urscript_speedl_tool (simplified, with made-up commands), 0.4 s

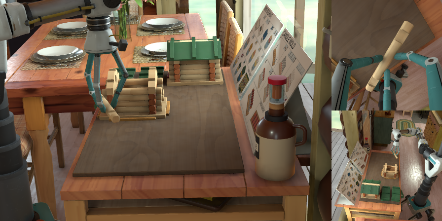R -179 488 1369, 1 100 0, -94 1 -33, 31, tips 0 -16 201, 21 13 200, -21 13 200. Base. Camera 620, -2 35 94, 100 4 0

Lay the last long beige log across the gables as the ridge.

speedl(in_tool([-0.162, -0.115, -0.089, 0.00, 0.00, -0.72]), a=5)
rq_move(232)
set_thumb([0.000, 0.000, 0.000])
set_index([0.000, 0.000, 0.000])
set_middle([0.000, 0.000, 0.000])
set_base([0.000, 0.000, 0.000])
